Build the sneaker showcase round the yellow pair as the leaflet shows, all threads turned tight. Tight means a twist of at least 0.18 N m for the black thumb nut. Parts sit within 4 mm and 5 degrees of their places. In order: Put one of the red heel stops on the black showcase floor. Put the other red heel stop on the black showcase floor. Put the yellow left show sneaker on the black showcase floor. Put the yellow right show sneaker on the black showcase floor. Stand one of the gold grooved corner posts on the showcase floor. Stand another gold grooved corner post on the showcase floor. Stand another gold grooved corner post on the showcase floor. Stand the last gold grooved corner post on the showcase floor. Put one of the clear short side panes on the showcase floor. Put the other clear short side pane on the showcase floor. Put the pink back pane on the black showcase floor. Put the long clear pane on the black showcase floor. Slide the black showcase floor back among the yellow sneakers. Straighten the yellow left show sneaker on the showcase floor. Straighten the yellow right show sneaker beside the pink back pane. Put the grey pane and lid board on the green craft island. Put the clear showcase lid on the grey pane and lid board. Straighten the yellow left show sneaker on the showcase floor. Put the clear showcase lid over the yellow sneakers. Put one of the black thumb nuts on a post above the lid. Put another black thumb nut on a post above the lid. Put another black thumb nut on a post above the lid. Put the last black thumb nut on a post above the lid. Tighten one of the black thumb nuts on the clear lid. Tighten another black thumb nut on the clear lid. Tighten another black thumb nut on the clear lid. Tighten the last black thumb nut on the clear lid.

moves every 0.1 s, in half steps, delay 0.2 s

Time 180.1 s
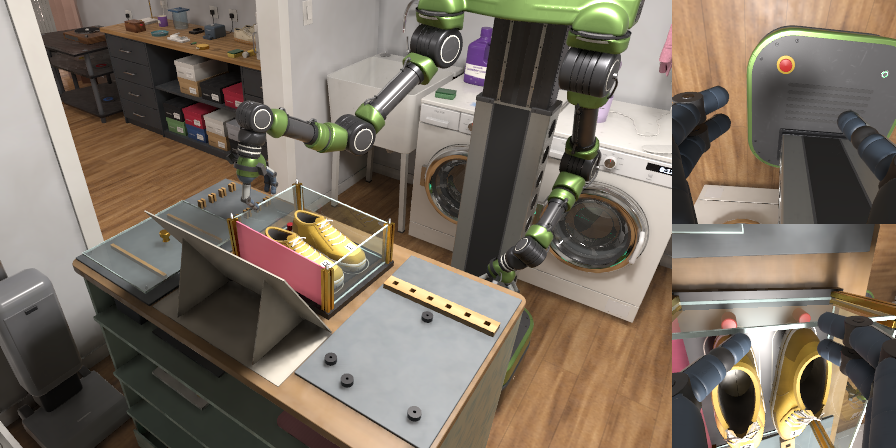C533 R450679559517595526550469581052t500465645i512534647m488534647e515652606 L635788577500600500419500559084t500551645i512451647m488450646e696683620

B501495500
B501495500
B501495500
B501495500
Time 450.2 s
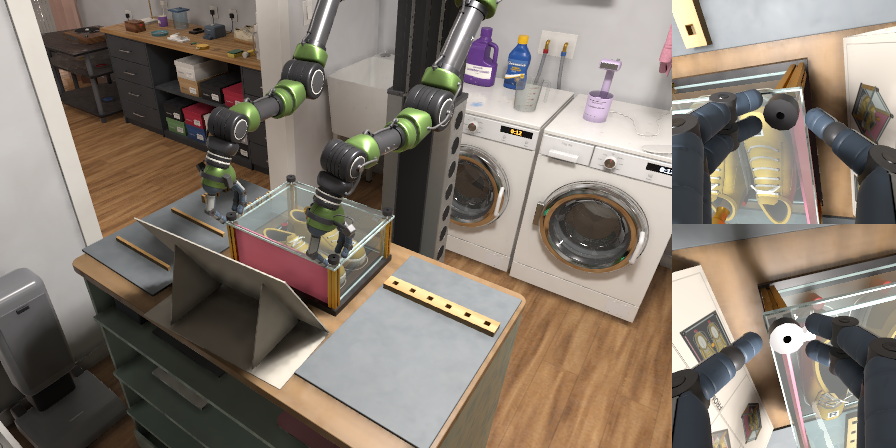C533 R433676533511598513562483576033t500474645i512525647m488524646e478614616 L500676487513598511424517437033t500525645i512476647m488476647e560614560

hold
R500500502
L500500502
R499500504
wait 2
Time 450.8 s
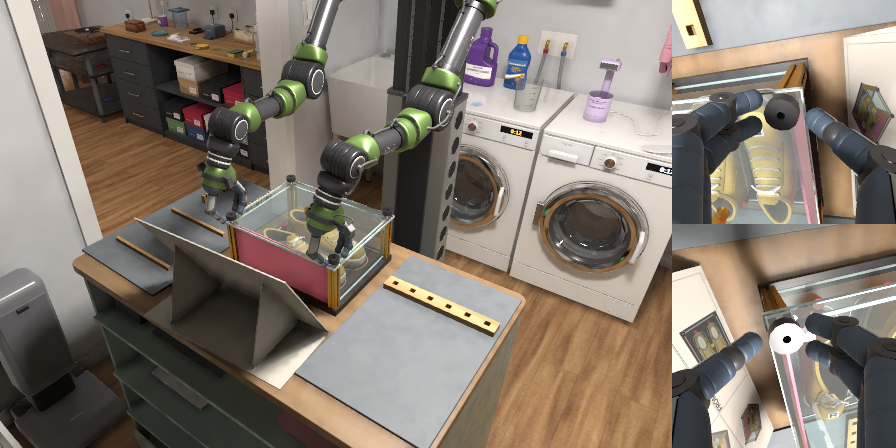C533 R433676533511598513563483576033t500474645i512525647m488524646e479614616 L500676487514598511424517437033t500525645i512476647m488476647e560614560

hold
R502502502t500503500i500495500m500496500 L504502503t500497501i500504500m500505500
R502504502t500509500m500495500 L504504503t500496500i500505500m500506500
Rt500504500i500494499 L502504502t500495500i500505500m500506500
R502500502500504500500t500504500i500494500m500495500 L502500502500504500500t500495500i500505500m500505500
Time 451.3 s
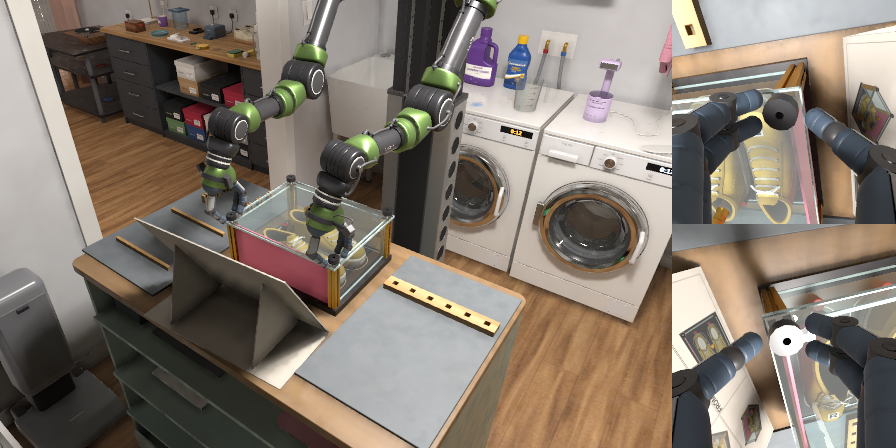C533 R432676534511598513563483576032t500475645i512524647m488523646e479614616 L500676487514598511424517437032t500525645i512476647m488477647e560614560

R502500502500522500500t500499500i500498500m500498500 L499498504500522500500t500495500i500505500
R502498502500546500500t500504499i500498499m500498499 L499498504500546500500t500499499i500502499m500502499
R499498504500578500500t500508497i500496498m500495498 L499500506500578500500t500496498i500504498m500505498
R499498506500604500500t500511496i500494497m500493497 L501500506500604500500t500492496i500507497m500507497
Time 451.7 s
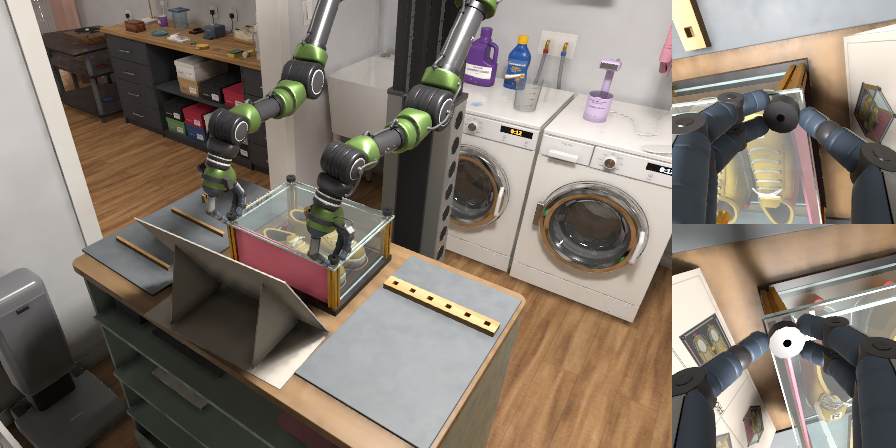C533 R432677534511598513564483575022t500480645i512518647m488519647e479614616 L500677488514598511423517438022t500520646i512481647m488482647e560614560

R499498506500620500500i500494498 L501498506500620500500t500491496i500508497
R501498506500626502500m500492497 L501498506502626502500t500491497i500508498m500507498
R501496506500626502500m500492498 L501496506502626502500
R502496509500626502500 L503496507502626502500t500492498
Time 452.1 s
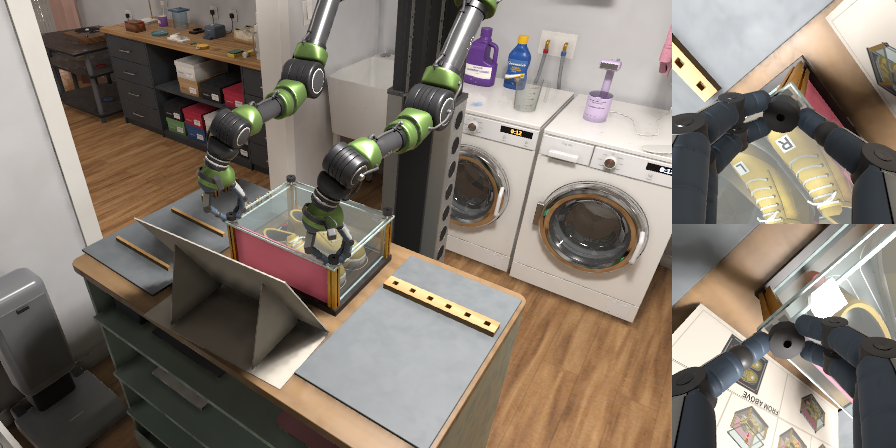C533 R432677534518598505595482527019t500482644i512517646m488519646e479612614 L500677488518598501402518491019t500518644i512482646m488484646e560613558

R503496507500626500500 L503496507500628500500m500508498
R503498507500628500500 L505496507500628500500
R505496507502628500500 L505496505500628500500
R505496507502626500500 L505498505502626500500
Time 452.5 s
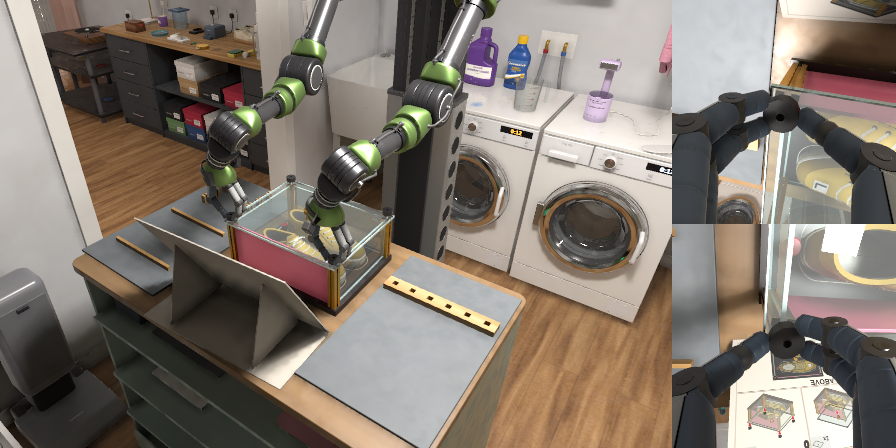C533 R433677535515598491586482453019t500482644i512517646m488519646e477608609 L500677489513598489424518563018t500518644i512482646m488484646e558608553

R505496505500626500500 L505498505502626498500
R505496503500626500500 L507496504500626498500
R505496503500626500500 L507496504500628498500
R507496504500626498500 L507498504500628498500
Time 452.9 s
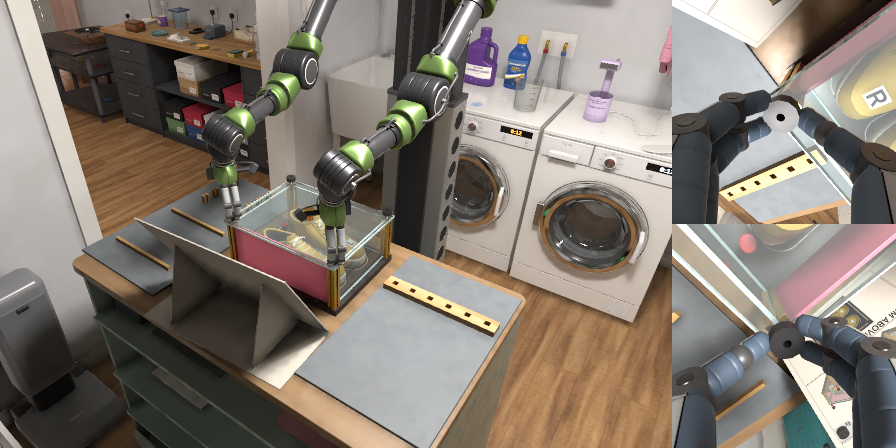C533 R433677535504598483528482406019t500482644i512517646m488519646e474603604 L500677489501598483490517598018t500518645i512482646m488484647e554602549

R507496504500628498500 L506496501500628498500
R505496503500628498500 L506496501498628500500
R506496501500628500500 L506496499498628500500
R506496501500626500500 L506498499498628500500
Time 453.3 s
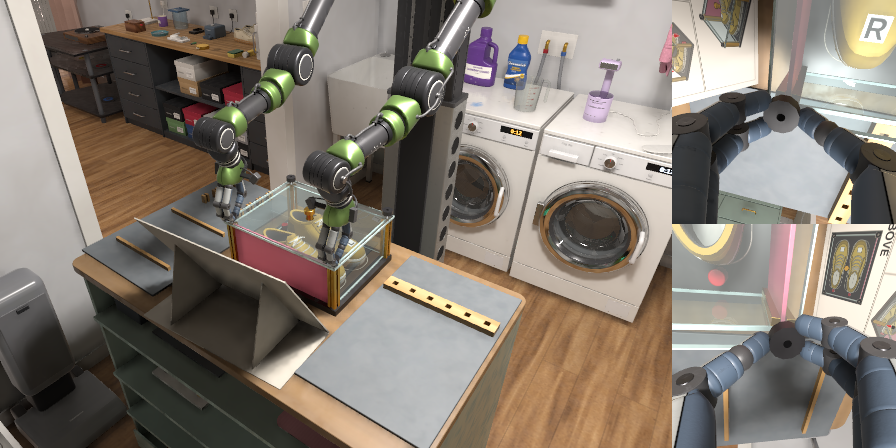C533 R434677535491598484453482413019t500482644i512517646m488519646e471599603 L501677489488598487562517576018t500518645i512482646m488484647e550599548

R504496499500626500500 L504498499498628498500
R502496498500626500500 L502498498496628497500
R502496498498628500500 L503496496496628499500
R502496498498628500500 L501496496496628499500
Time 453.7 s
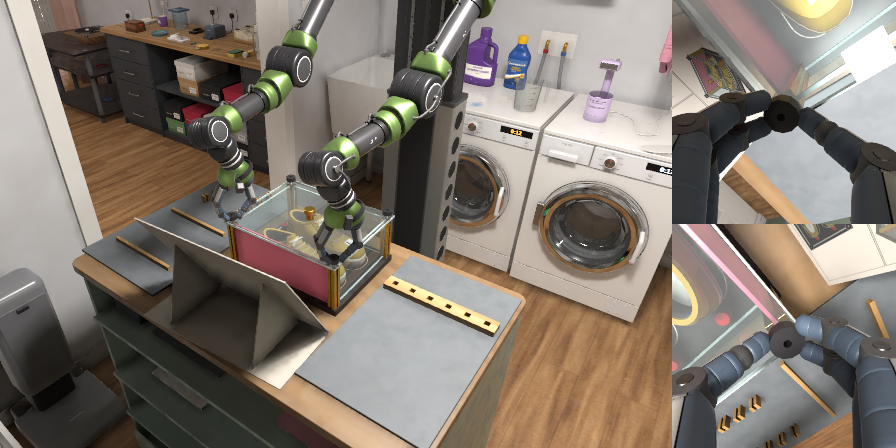C533 R434677534483598494409482462019t500482644i512517646m488519646e470602606 L501677488482598498596518520018t500518645i512482646m488484647e550602551

R500496500498628500500 L501496496496628499500
R500496500498626500500 L498498498496628499500
R500496500498626500500 L498498498498628502500
R498496500498626500500 L498496498498628502500
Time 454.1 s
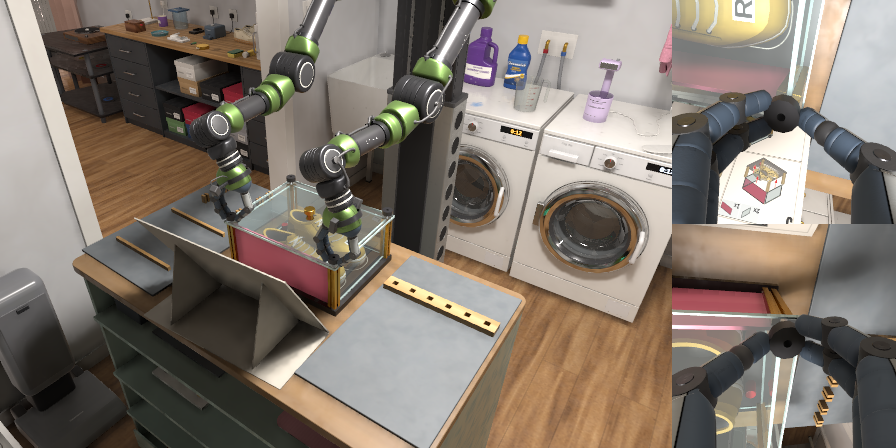C533 R434677534484598509413482546019t500482644i512517646m488519646e472608611 L501677488486598512577518439018t500518645i512482647m488484647e553607556

R498498502500626500500 L498496500498626502500
R498496502500624500500t500508498m500491497 L498496500498624502500
R500496502500610502500 L498496500498610502500
R500496502498588502500 L498496500498588502500
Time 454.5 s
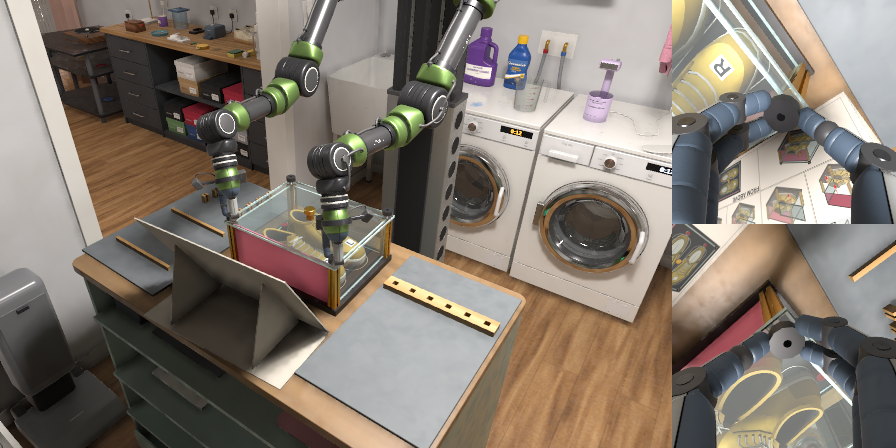C533 R433677533495598517471482594019t500482644i512517646m488519646e475612615 L500677488499598518511519402018t500518645i512482647m488484647e557612560

R500496502498554502500 L500496502498556502500
R502496502498526500500
R502496500500508500500
hold
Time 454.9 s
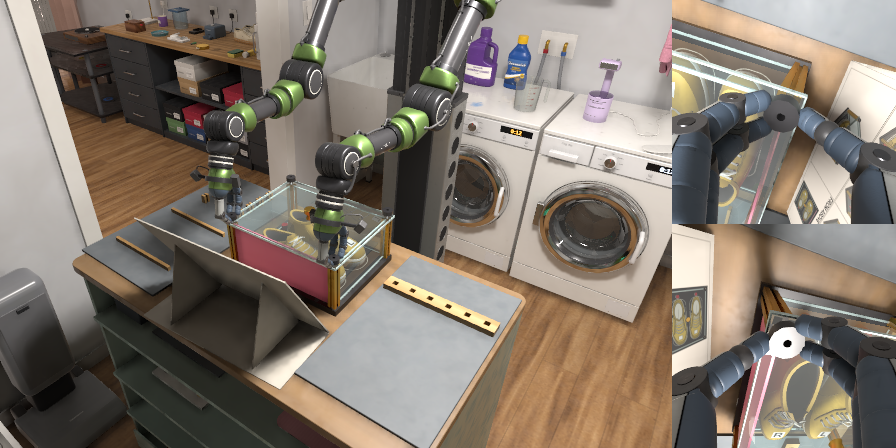C533 R433677533505599517526483595019t500482645i512517646m488519646e478614617 L500677487508598516456518412018t500518645i512482647m488484647e559614561

hold
hold
hold
R504496503
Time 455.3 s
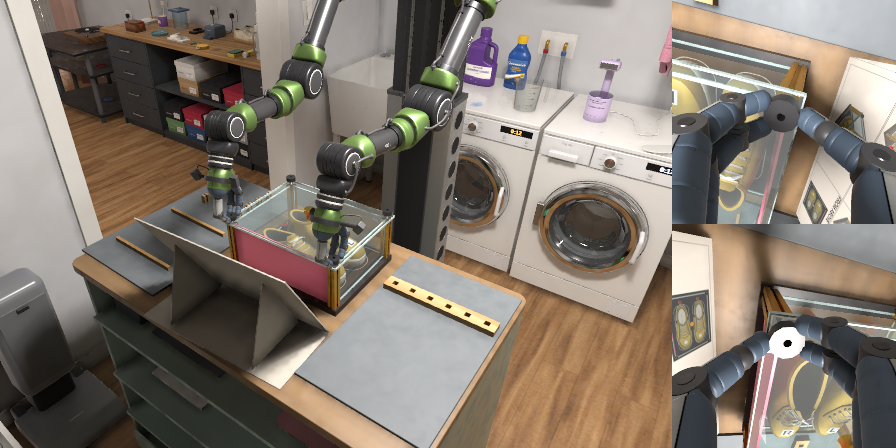C533 R433677533506598516530483594019t500482645i512517646m488519646e478614617 L500677487508599515453517413018t500518645i512482647m488484647e560614561

R504494503
L502494500
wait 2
R504492501502476500500t500505498i500497499m500495498 L504492501502476500500t500496499i500504499m500503499
R506488501502450500500t500501500i500500501m500499500 L506488501502450498500t500500499i500501500m500501500
R506488501504414501500t500498500i500502500m500502500 L506490501502414498500t500501500i500498500m500499500
R507492504504388501500t500497500i500503500m500503500 L508492502502388498500t500502500i500497500m500497500
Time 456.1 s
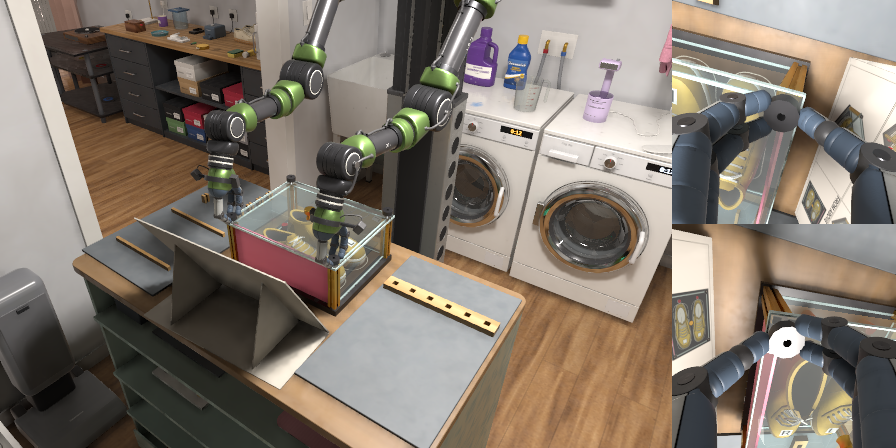C533 R433677533505598517526482595019t500482645i512517646m488519646e478614617 L500677487508598516456518412019t500518645i512482647m488484647e560614561

R507496504504372501500t500496500i500503499m500504500 L507496504502372500500t500504500i500496500m500496500
R507500504502366500500i500504500 L507498504502366500500t500506500i500495500m500493500
R505498505502364500500t500497500 L507500504502364500500
R505498505502364500500t500498500i500503500m500502500 L505498503502364500500
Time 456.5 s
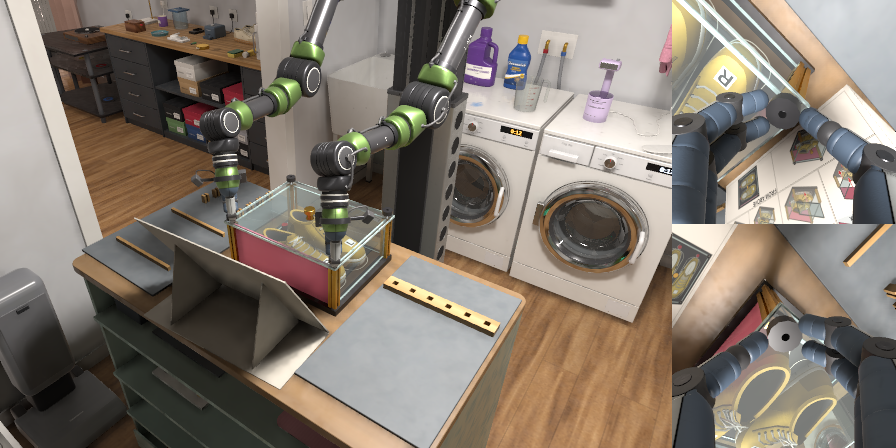C533 R434675533493598519467480592026t500478645i512520646m488522647e475612614 L501675487497598520515520403025t500521645i512479647m488481647e557612559

R505498507502364500500t500498500m500501500 L505498505502364500500
R505498507500364500500 L505498507502364500500
R504496509500366500500 L504498509500364502500
R502496509500366500500 L504496509500366502500
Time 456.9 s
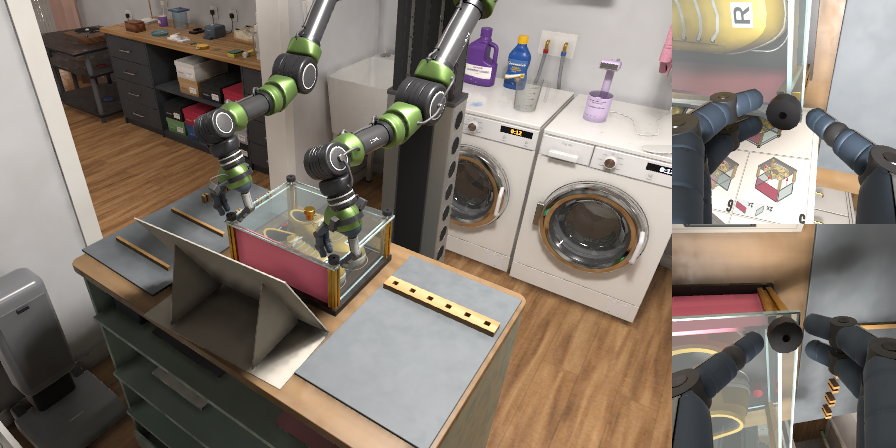C533 R434676534479598508410478537032t500475645i512523646m488524647e473608611 L501676488482598512582522447033t500526645i512476647m488476647e554608556

R500496508500364500500 L504496509500366500500t500500501
R500498508500364500500 L502496509500366500500
R498498508500364500500 L499498506500364500500
R497498505502364500500 L499498506502364500500
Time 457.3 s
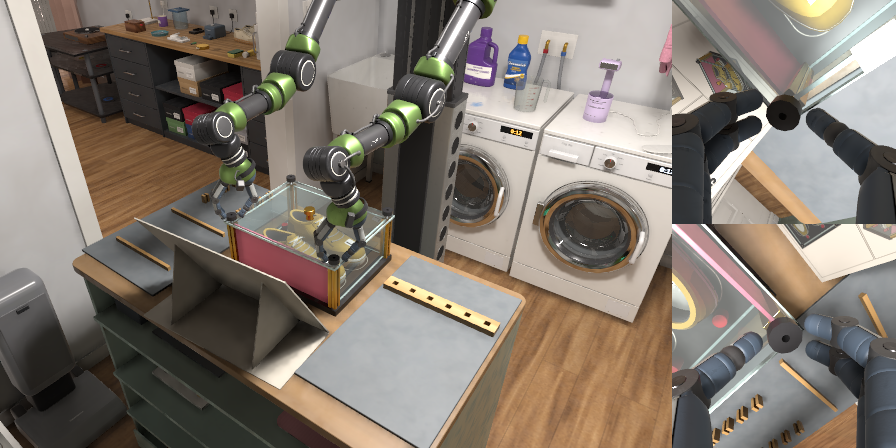C533 R434676535480597490412477458033t500475645i512524646m488524647e472605608 L501676489478597494594523525034t500526645i512476647m488476647e553605553

R497498505502364500500 L497498505502364500500
R497496504502364500500 L497498505502364500500
R497498504502364500500 L497498505502364500500
R497498504502364500500 L497496504502364500500
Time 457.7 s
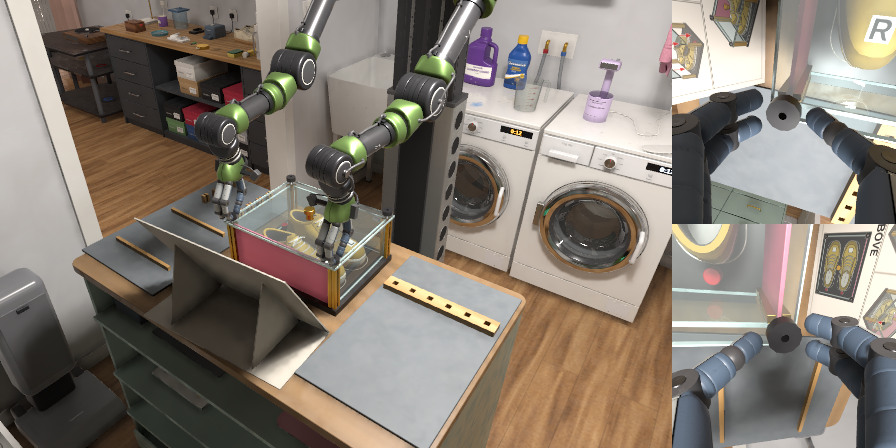C533 R433676535494597478473477407033t500475645i512524646m488524647e473604606 L501676489489597480545523586034t500526646i512476647m488476647e553604552

R498498502502364502500 L498496502502364500500
R498498500502364502500 L498498500502364500500
R498498500502364502500 L498500500502364502500
R498498498502366502500 L498498500501364504500
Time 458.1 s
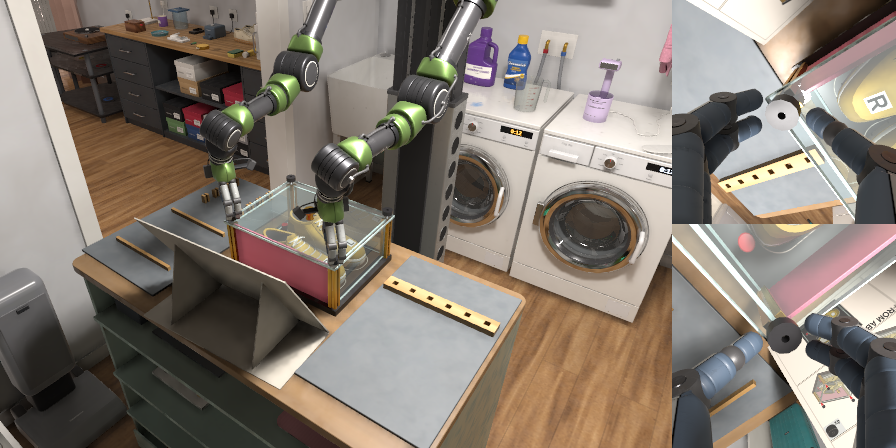C533 R433676535512597481551478417033t500475645i512524646m488524647e475606607 L500675489508597479466522591034t500526646i512475647m488476647e555606552

R500498498501366504500 L498498498501364504500
R502498498499364504500 L500498498501364504500
R502498498497364504500 L501498496499364504500
R502498498497368504500 L502498498499368504500
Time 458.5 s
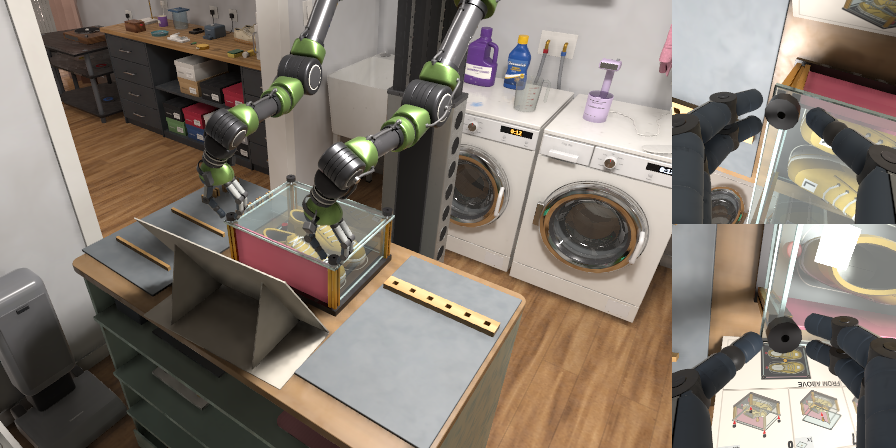C533 R432676534521598494594479472033t500475645i512524646m488524647e477609610 L500676488519598490413521545034t500526646i512475647m488476647e558609555

R500498498497384505500 L502498498497384504500
R502498498497406505500 L502500500497406504500
R502498500497442504500 L500498500497442504500
R502498502498472502500
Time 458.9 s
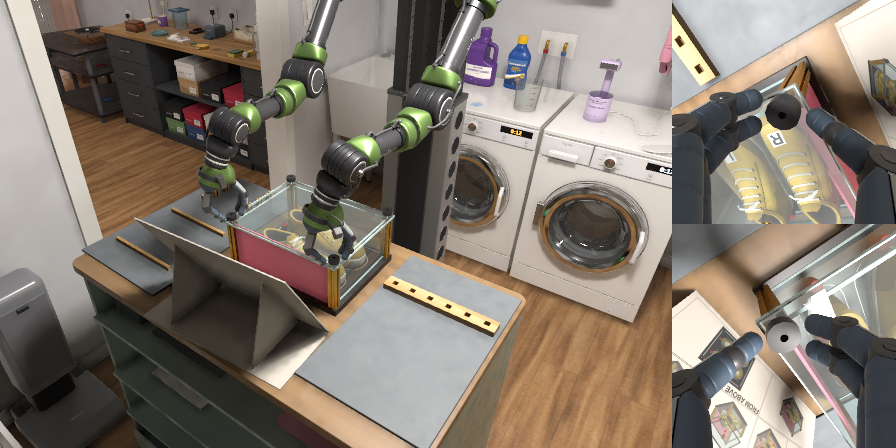C533 R433676534516598511580481557033t500475645i512524646m488524647e478613615 L500676488517598508411519459034t500526646i512475647m488476647e560613558

hold
L502498502500498500500
hold
hold
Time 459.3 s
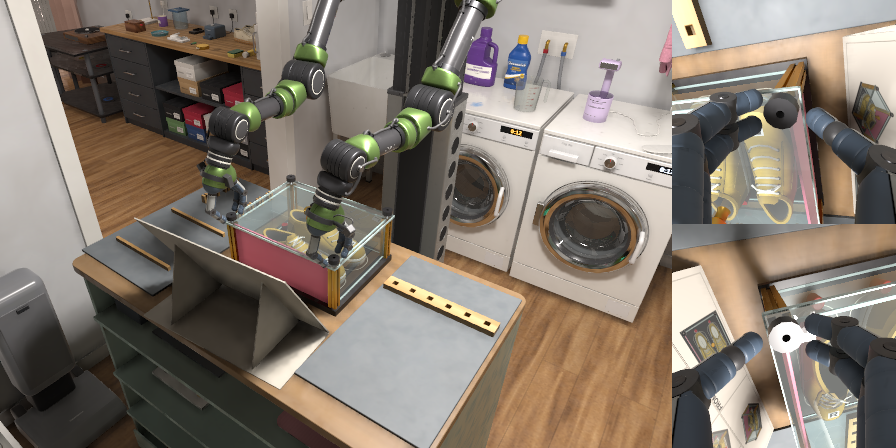C533 R433676533511599513563483576033t500475645i512524646m488524647e479614616 L500676487513599511424517437034t500526646i512475647m488476647e560614560

hold
hold
R502500502 L501500504
hold
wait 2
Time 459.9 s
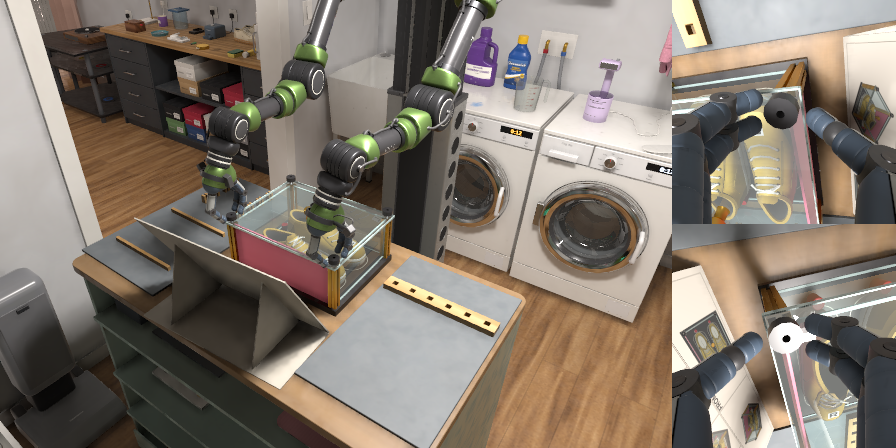C533 R433676533511599513563483576033t500475645i512524646m488524647e479614616 L500676487513598511424517437034t500526646i512475647m488476647e560614560

R499502504t500504500i500497500m500495500 L502502502t500495500i500505500m500505500
R499504504i500496500 L502504502t500494500i500506500m500506500
R502504502t500504500m500495500 L502504502t500494500m500506500
R502502502500504498500t500504500i500496500m500495500 L502500502500504500500t500494500i500506500m500506500
R502500502500522500500t500504500i500496500 L502498502500522500500t500497499i500503499m500502499
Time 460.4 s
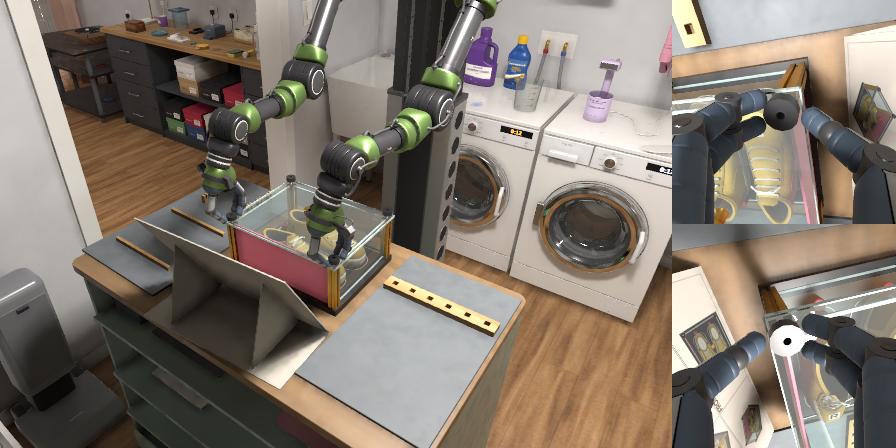C533 R432677534511599513563483576026t500478645i512521646m488520647e479614616 L500677488513598511424517437025t500521646i512479647m488480647e560614560

R499498504500546500500t500504500i500496500 L499498504500546500500t500495497i500505498m500503498
R499498506500578500500t500501500i500499500m500497499 L499500504500578500500t500493497i500506498m500504498
R499498506500604500500t500505498i500497499m500494498 L499498506500604500500i500506498
R500500508500620500500t500510496i500494498m500491497 L501498506500620500500t500493498i500508498m500505499
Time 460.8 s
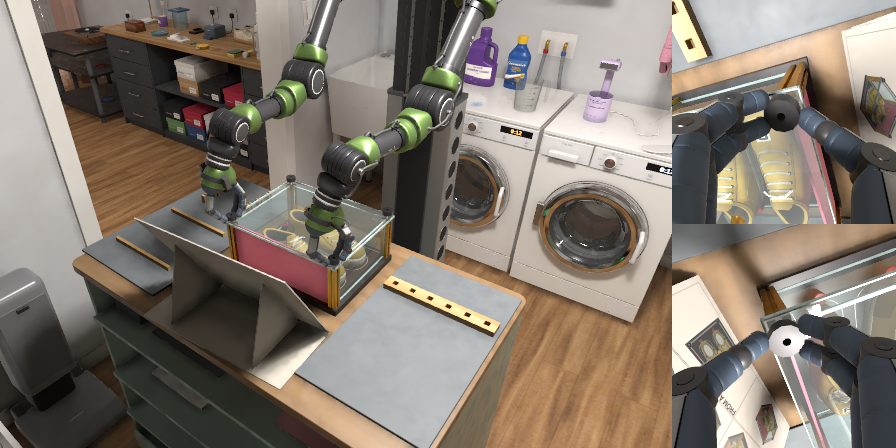C533 R432677534513598511575483564021t500480646i512519647m488518647e479614616 L500677488515598509414518451020t500518645i512480647m488483646e560614560

R500500508500624500500t500511496i500493498m500491497 L500496508500626502500
R500498508500626500500i500493498m500490497 L503496507500626502500t500493498
R503498507502626500500 L503498507502626502500t500492497i500509497m500506498
R503498507502628500500 L503498507502628500500t500491497
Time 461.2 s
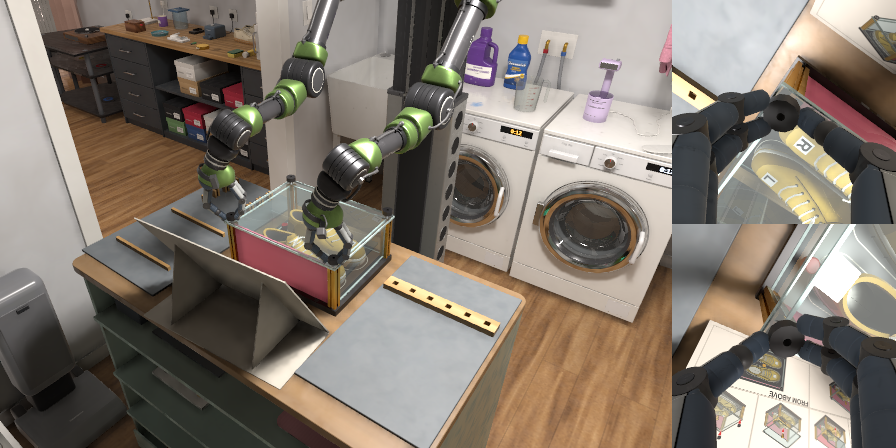C533 R432677534518598499598482499020t500481645i512518646m488518647e479612613 L500677488518598496404518520019t500518645i512481647m488483646e560611557

R505498507502628500500 L503498507502628500500i500510497m500507498
R505498507502626500500 L505496507500628500500
R505496507502626500500 L505496505500626500500t500491497
R505498505500626500500 L505496505500626500500
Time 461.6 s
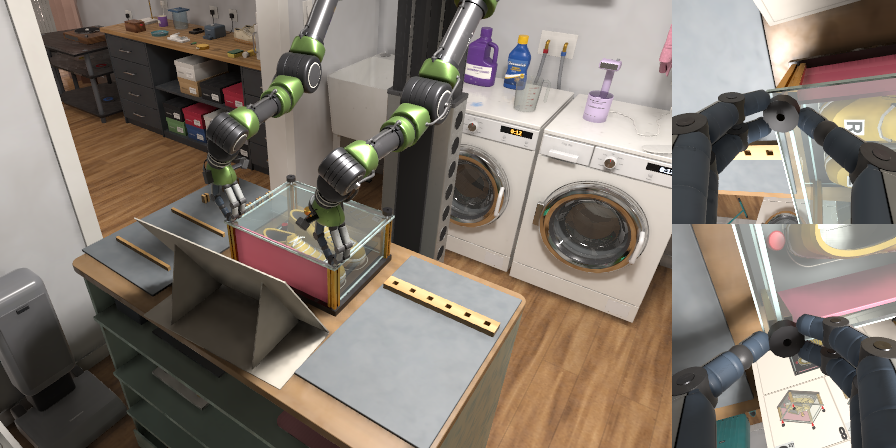C533 R433677535512598487568482429019t500481645i512518646m488517647e476607608 L500677489510598485446518582018t500518645i512481647m488484646e557606552

R505498505500626500500 L505496503502626500500
R507496504500626500500 L505496503502626500500
R507496504502628500500 L508496502500626500500
R506496501500628500500 L506496501498628500500
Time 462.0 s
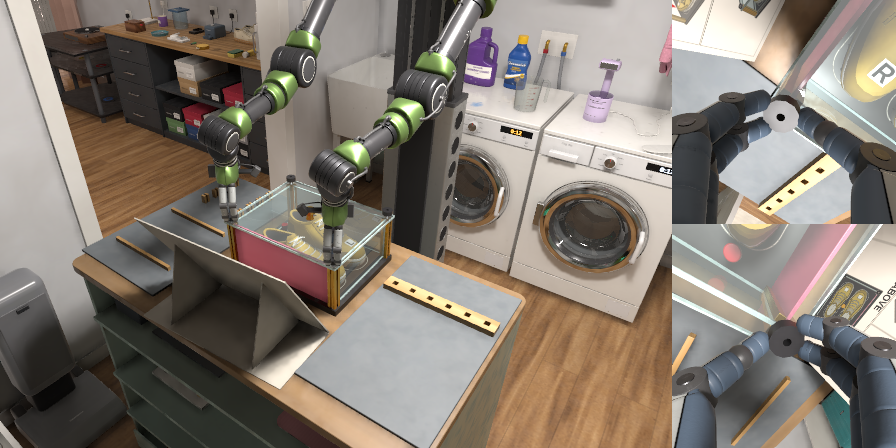C533 R433677535500598482499482402019t500481645i512518646m488517647e473601604 L501677489496598483519517597018t500518645i512482647m488484646e553601549

R506496501500628500500 L506496501498628498500
R506498501500626500500 L504496499498628498500
R506498501500626498500 L504496499498628500500
R504496501498626498500 L503496496498628500500
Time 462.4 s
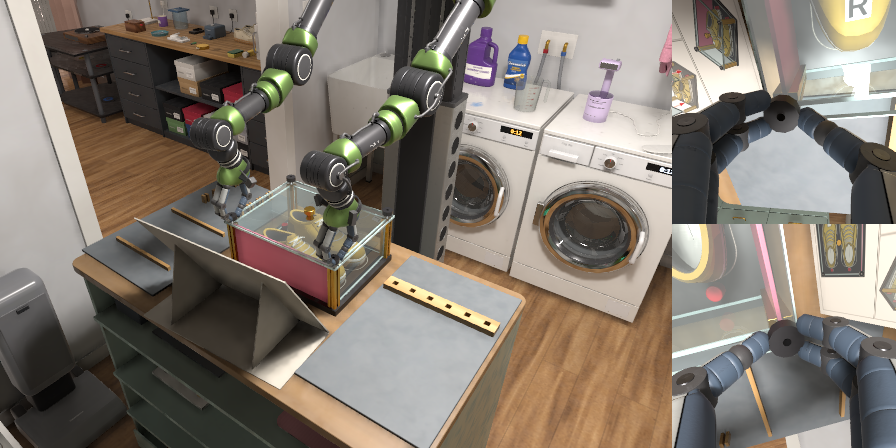C533 R434677534488598487437482424019t500481645i512518646m488517647e471600603 L501677489486598489576518563018t500518645i512482647m488484646e550599549

R502496498498628500500 L503496496498628500500
R502498498500628500500 L501496496498628500500
R502498498500628500500 L501496496498628502500
R502496500498626500500 L499496496496628501500
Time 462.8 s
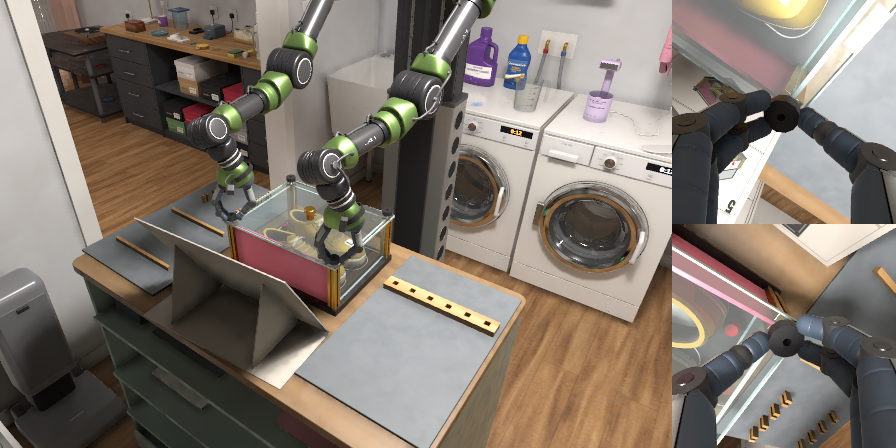C533 R434677534482598500402482500019t500481645i512518646m488517647e470603607 L501677488483598505597518482018t500518645i512482647m488484646e551603552

R500496500498626500500 L498496498496628501500
R498496500498626500500 L496496497496628501500
R498496500500626500500 L496496499498628502500
R498498502500626500500 L494496499497628504500
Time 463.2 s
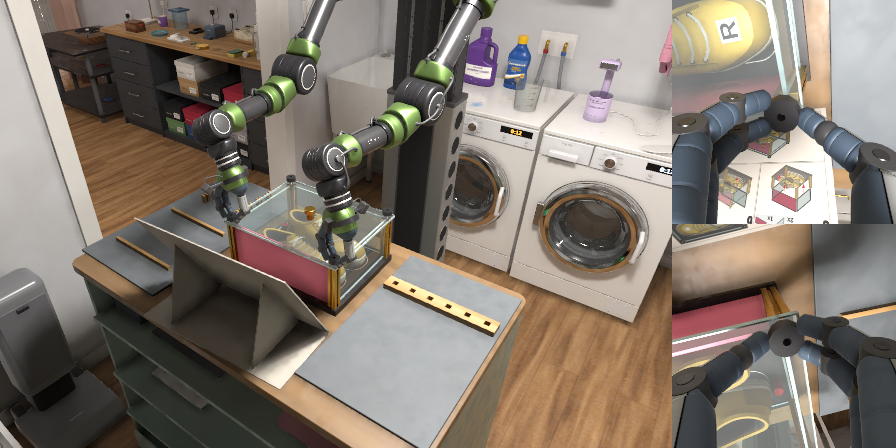C533 R434677534487598512424482562019t500481645i512518646m488517647e473609612 L501677488489598515564518425018t500518645i512482647m488484646e554609557

R498496502500624502500 L494496499497624504500
R498496502498610502500 L496496499497610504500
R500496502498588502500 L496496499497588504500
R500498502498554502500 L498496500498556502500
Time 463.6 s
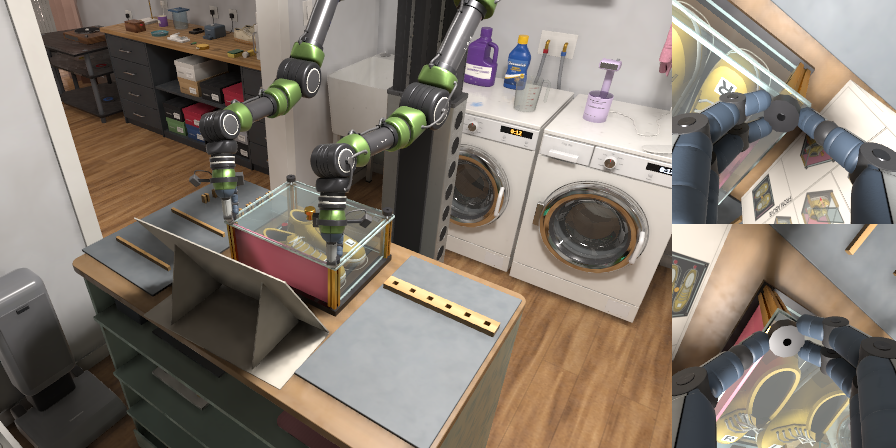C533 R433677533500598518498482598019t500481645i512518646m488517647e476613616 L500677488504598518484519403018t500518645i512482647m488484646e558613560

R502496500500526500500
hold
hold
hold
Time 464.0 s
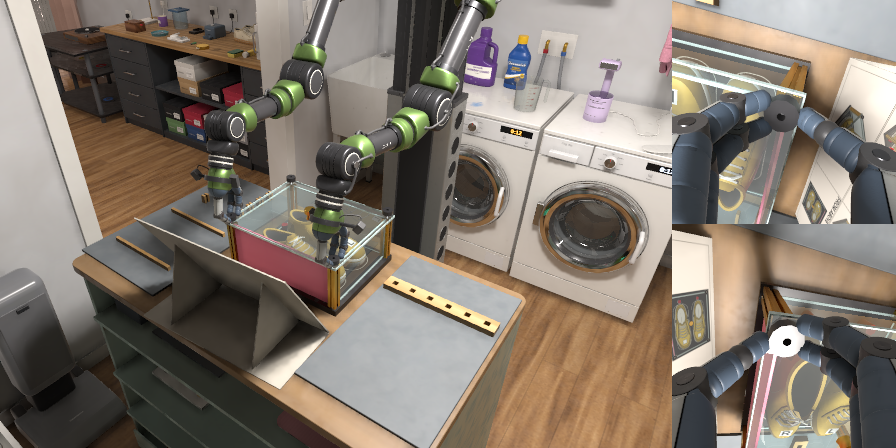C533 R433677533505598516529483594019t500481645i512518646m488517647e478614617 L500677487509598515454517413018t500518645i512482647m488484646e559614561

hold
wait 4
R504492503500478500500t500505499i500496499m500495499 L504492503502478500500t500495499i500505498m500503499
R506488501502450500500t500501500i500499500m500499500 L504490501502450500500t500501500i500501500m500501500
R506488501504414501500t500499500i500501500m500502500 L506490501502414498500t500501500i500498500m500498500
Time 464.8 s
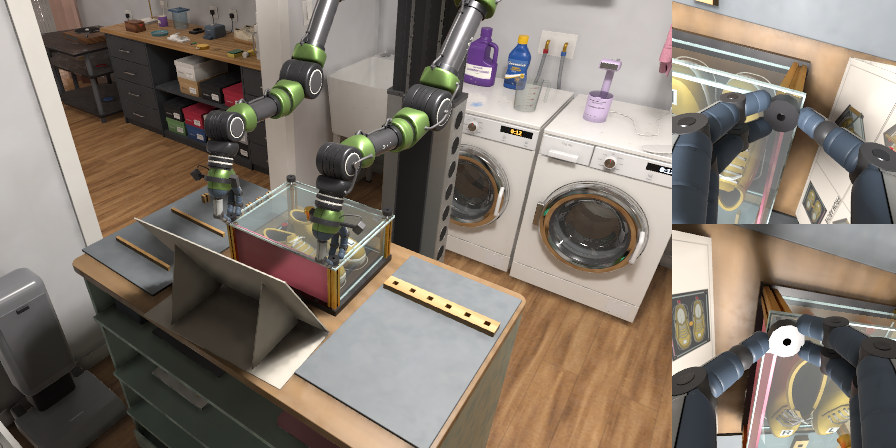C533 R433677533506598517529482594019t500481645i512518646m488517647e477614616 L500677487509598515454517413018t500518645i512482647m488484646e560614561

R507492504504388501500t500498500i500503500m500503500 L508492502502388498500t500502500i500497500m500497500
R507496504502372500500t500496500i500504500m500504500 L507496504504372499500t500503500i500496500m500496500
R507498504502366500500t500495500i500505500m500506500 L507498504502366500500t500505500i500495500m500494500
R505498505502364500500 L507498504502364500500t500505500m500495500
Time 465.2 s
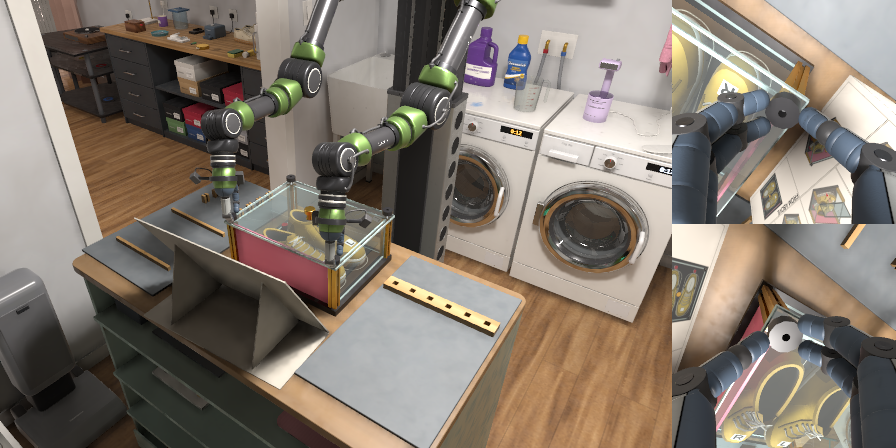C533 R433676533499598519495481598022t500480645i512519647m488518647e476612615 L500676487503598519486519403022t500520645i512480647m488483647e558612560

R505498505502364500500m500503499 L507498504502364500500t500503500m500496500
R505498507500364500500 L507498505502364500500t500501500
R505498507500364500500 L505498507500364500500
R504498509500364500500 L504496509500364500500
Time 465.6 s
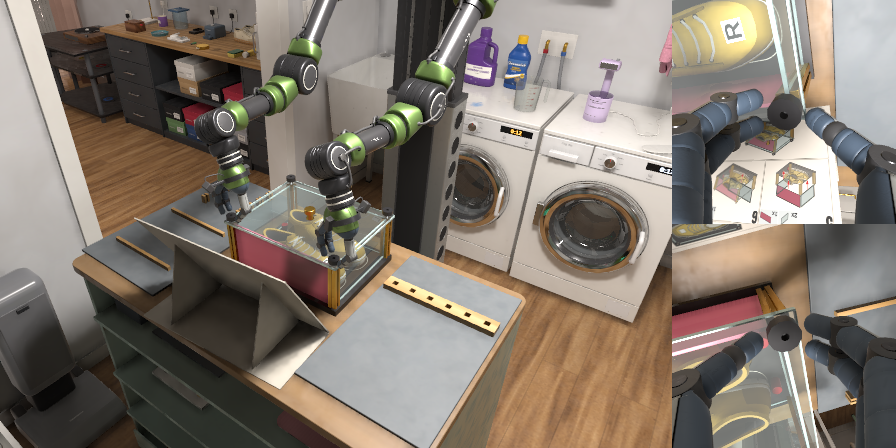C533 R434676534482598512419478555032t500475645i512524647m488524647e474609612 L501676488485598515569522431033t500526646i512476647m488477647e554608557

R502496509500364502500 L502496509500364500500
R500496508500366502500 L502496509500366500500
R500498508502366500500 L500498508500366500500
R498498508502364500500 L501498506500364500500
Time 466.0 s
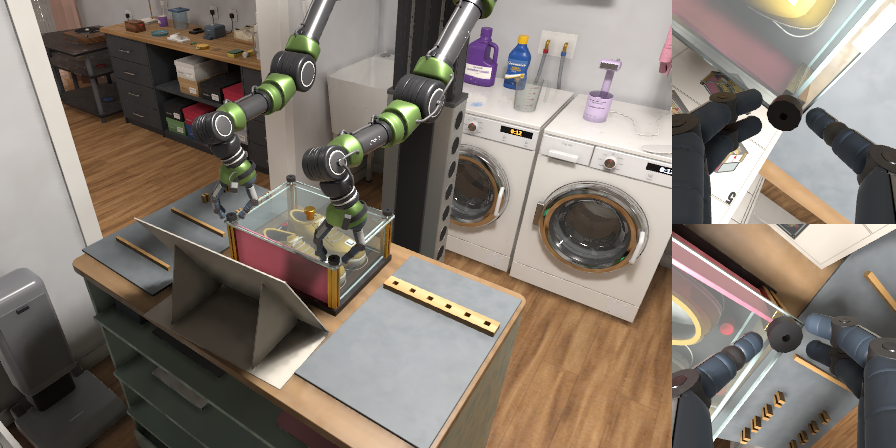C533 R434676534478597494405477477033t500475645i512524647m488525646e472606609 L501676488478597499597522505034t500526646i512475647m488476647e553605554

R497496505502364500500 L499498506500364500500
R497498505500364500500 L499498506500364500500
R497496504502364500500 L499498506502364500500
R497498504502364500500 L497498504502364500500
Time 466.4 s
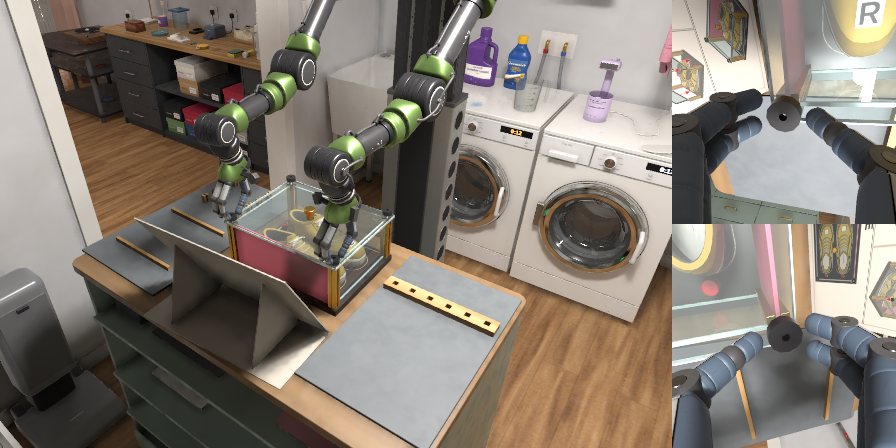C533 R433676535489597480454477414033t500475645i512524647m488525646e473604607 L500676489486597482562523575034t500526646i512475647m488475647e553604552

R497498504502364500500 L497496504502364500500
R498498502502364500500 L496496501502364500500
R498498500502364502500 L498498502502364502500
R498498500502364502500 L498498500502364502500
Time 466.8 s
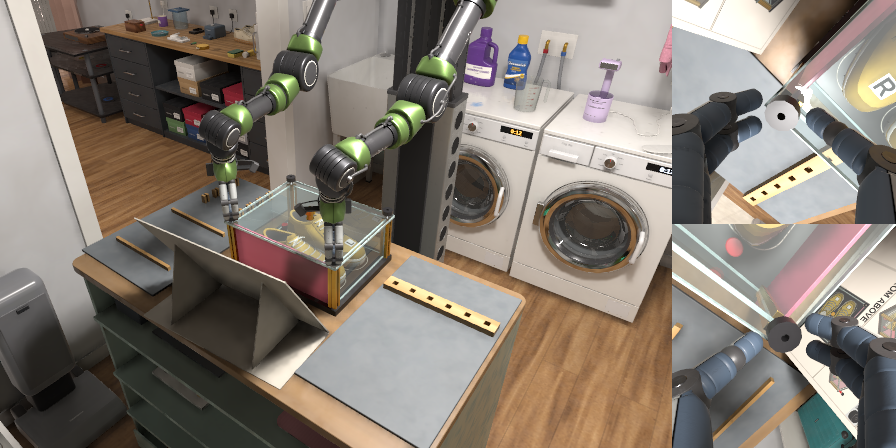C533 R433676535507597479533477408033t500475645i512524647m488525646e475605607 L500676489504597478485522596034t500526646i512475647m488475647e554605552

R498498498501364504500 L498500500502364502500
R500498498501364504500 L498498498501364504500
R502498498499364504500 L500498498499366504500
R503498496499366504500 L503498496499366504500
